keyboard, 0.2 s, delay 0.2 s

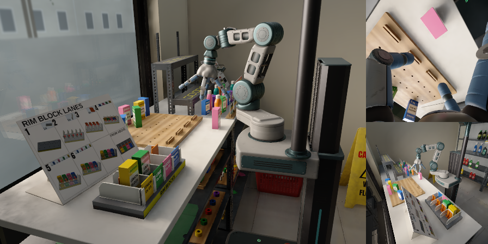R 94 331 1446, -19 98 3, -24 -2 -97, 72, tips 0 -45 157, 124 0 138, 0 45 157, -124 0 138. Base. Camera 1395, -1 31 95, 100 4 0

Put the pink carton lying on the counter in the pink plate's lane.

> d21 f17 w10 e2
